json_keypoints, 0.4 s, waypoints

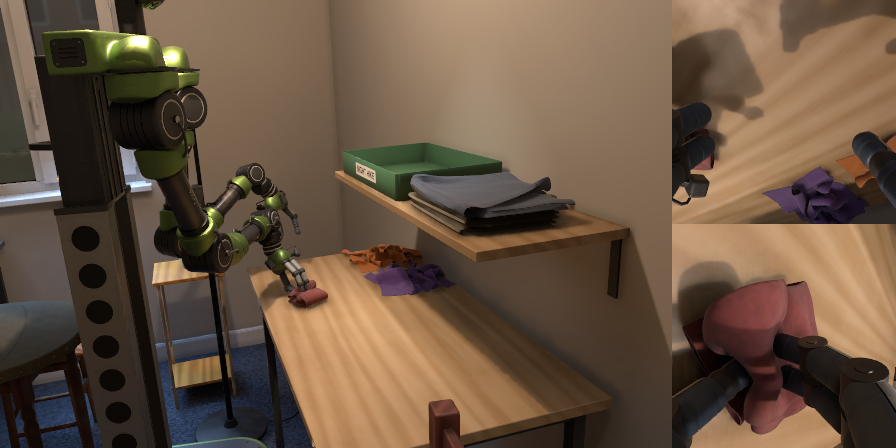R 383 146 40, 54 -57 -62, 36 -51 78, 8, tips 0 -24 144, 12 0 146, -12 1 146. L 355 396 140, 24 -26 -94, 69 73 -2, 90, tips 0 54 145, 12 -54 146, -12 -53 147. Base. Camera 322 -1433 670, 11 96 -27, 99 -13 -6
{"right": {"points": [318.9, 215.2, 114.0, 378.2, 153.2, 28.9, 388.1, 139.3, 50.4], "thumb": [0.0, -23.8, 144.2], "index": [11.5, 0.4, 146.4], "middle": [-11.5, 1.2, 146.1]}, "left": {"points": [326.8, 427.2, 252.7, 393.3, 436.6, 139.0, 317.6, 356.4, 141.6], "thumb": [0.0, 54.0, 145.1], "index": [11.5, -54.0, 146.0], "middle": [-11.5, -52.9, 146.5]}, "base": [0.0, 0.0, 0.000]}

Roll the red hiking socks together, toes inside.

{"right": {"points": [318.5, 215.6, 123.1, 372.3, 162.0, 28.2, 387.6, 140.4, 57.1], "thumb": [0.0, -23.8, 145.2], "index": [11.5, 19.6, 146.5], "middle": [-11.5, 19.4, 146.1]}, "left": {"points": [326.8, 427.3, 252.7, 393.2, 436.7, 139.0, 317.7, 356.6, 141.6], "thumb": [0.0, 54.2, 145.1], "index": [11.5, -54.4, 145.9], "middle": [-11.5, -53.6, 145.9]}, "base": [0.0, 0.2, 0.000]}
